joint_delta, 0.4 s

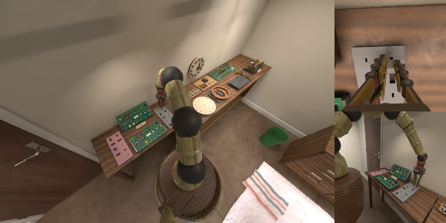R joints 25 37 32 70 0 41 -24, 635 -285 59, 0 0 -100, -1 -100 0, 15. Torso joints 276. Base. Camera 37 140 959, 45 -38 -81, -64 -77 0

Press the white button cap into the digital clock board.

R462396534602500470539494 B500500500
